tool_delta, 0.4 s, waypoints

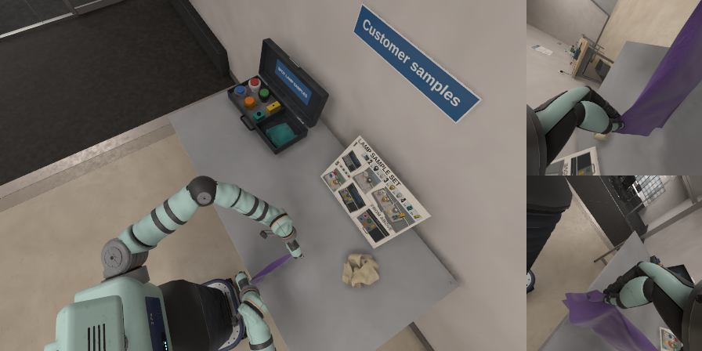R -83 1044 61, 12 99 6, -50 1 87, 0, tips 12 35 105, 19 43 106, 3 42 105. L 110 1043 174, 19 98 11, -50 0 87, 0, tips 12 -34 105, 14 -45 106, 3 -45 105. Base. Camera 1207, -1 90 44, 100 2 0

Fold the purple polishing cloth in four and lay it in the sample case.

R501500499500500500500t503518492i496487495m500496498 L501500499500500500500t503483493i502514494m501505497
